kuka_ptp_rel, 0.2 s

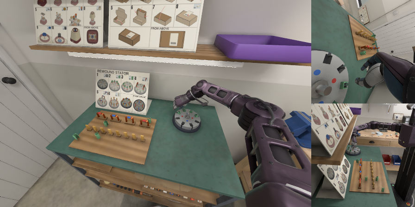R joints 88 44 -98 59 134 -63 -107, 606 -213 970, 37 7 -93, -19 98 0, 13, tips 13 21 105, 13 58 105, 5 36 61, -8 33 54, -18 34 48. Torso joints 685. Base. Head -7 39. Camera 136 -14 1417, 77 -10 -63, -13 -99 0

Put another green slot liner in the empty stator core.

PTP_REL {A1 1.26, A2 -1.93, A3 -1.93, A4 5.21, A5 0.04, A6 -1.11, A7 1.59}
GRIP(12.7)
SET_index({index_x -1.0, index_y -0.3, index_z 0.0})
SET_middle({middle_x 0.0, middle_y -0.1, middle_z 1.3})
SET_ring({ring_x 0.0, ring_y 0.5, ring_z 1.0})
SET_little({little_x 0.4, little_y -0.6, little_z 1.8})
SET_torso({t1 1.6})
